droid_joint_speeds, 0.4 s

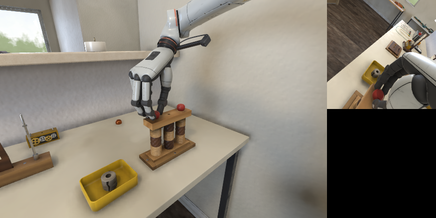R joints 13 15 85 -4 115 -150, 550 4 179, 0 0 -100, -11 99 0, 21, tips 20 46 176, 34 88 177, 9 87 177, -14 57 90, -30 56 82. Torso joints 347. Base. Camera 186 276 360, 72 -60 -36, -65 -76 -1

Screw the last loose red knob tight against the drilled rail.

[0.06, -0.60, 0.71, 0.71, -1.35, 1.77, 0.96, 0.003, 0.006, -0.002, -0.001, -0.006, -0.002, -0.001, -0.005, -0.002, 0.000, 0.002, -0.015, -0.001, 0.004, -0.010, 0.000, 0.000, 0.000, 0.000]
